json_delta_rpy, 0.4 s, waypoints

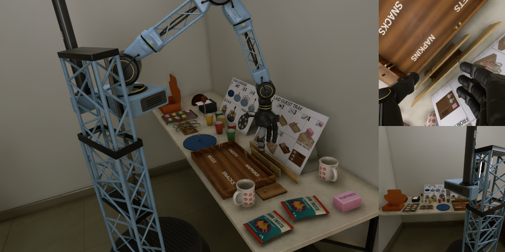R 492 -421 136, 0 1 -100, 97 26 0, 83, tips 0 -61 176, 30 45 178, 0 45 178, -30 45 178. Base. Camera -603 -1088 822, 62 68 -40, 70 -71 -12

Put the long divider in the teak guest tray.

{"arm": {"position": {"x": 15.5, "y": -7.6, "z": -16.9}, "rotation": {"roll": -0.3, "pitch": 0.3, "yaw": -23.9}, "grip": 0.33, "thumb": {"thumb_x": 0.0, "thumb_y": 17.2, "thumb_z": -0.1}, "index": {"index_x": 0.0, "index_y": -18.8, "index_z": 0.1}, "middle": {"middle_x": 0.0, "middle_y": -18.8, "middle_z": 0.1}, "ring": {"ring_x": 0.0, "ring_y": -18.8, "ring_z": 0.1}}, "base": {"forward": 0.2, "left": 0.0, "turn_left": 0.0}}
